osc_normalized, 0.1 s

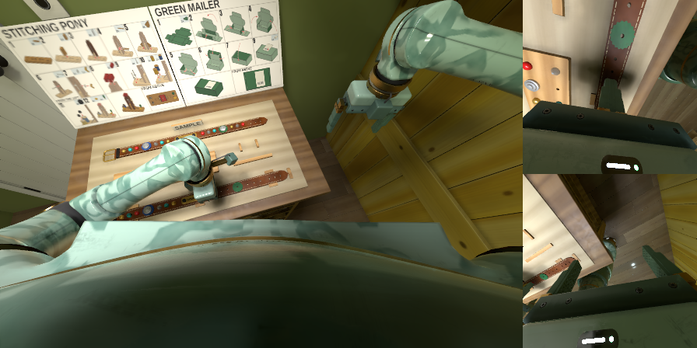R 408 -240 1028, -1 0 -100, 0 -100 0, 110. L 278 150 884, 0 0 -100, -96 -27 0, 0. Base. Camera 109 0 1398, 40 0 -91, 0 -100 0

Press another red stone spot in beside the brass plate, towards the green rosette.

[0.000, 0.000, 0.000, 0.000, 0.000, 0.000, -1.00, -0.001, 0.001, -0.020, 0.000, 0.000, 0.000, 1.00, 0.000, 0.000, 0.000]
